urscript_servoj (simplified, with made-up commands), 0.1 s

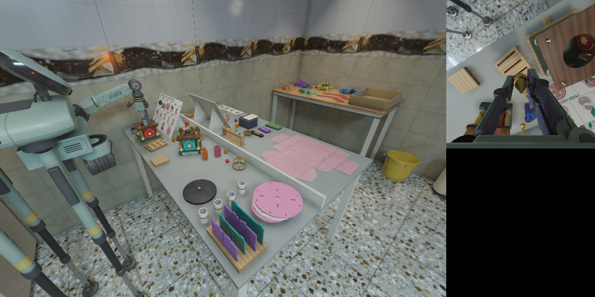R joints -100 111 71 98 66 104 -156, 550 340 192, 2 1 -100, 48 88 1, 23. Torso joints 574. Base. Camera 265 -942 663, 51 70 -51, 79 -61 -4
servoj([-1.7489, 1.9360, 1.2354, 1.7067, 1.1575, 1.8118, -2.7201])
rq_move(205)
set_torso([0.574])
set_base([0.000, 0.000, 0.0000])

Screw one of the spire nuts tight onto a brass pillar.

servoj([-1.7944, 1.9262, 1.2767, 1.6172, 1.1888, 1.8145, -2.7119])
rq_move(226)
set_base([0.000, 0.000, -0.0002])
